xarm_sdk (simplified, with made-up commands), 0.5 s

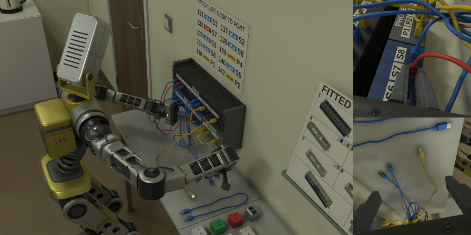R 413 -389 185, 2 53 -85, -100 3 0, 100. L 534 2 170, 60 -80 0, 0 -1 -100, 12. Base. Camera -208 -1341 1245, 37 73 -57, 89 -45 0
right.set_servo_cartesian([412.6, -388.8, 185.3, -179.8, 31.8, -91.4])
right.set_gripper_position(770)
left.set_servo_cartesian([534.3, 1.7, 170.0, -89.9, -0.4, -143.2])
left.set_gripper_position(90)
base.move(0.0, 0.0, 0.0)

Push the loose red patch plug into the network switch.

right.set_servo_cartesian([412.9, -388.7, 185.4, -179.8, 31.8, -91.4])
left.set_servo_cartesian([532.6, 5.4, 171.6, -90.1, -0.5, -142.9])
left.set_gripper_position(206)
base.move(0.2, -0.1, 0.0)
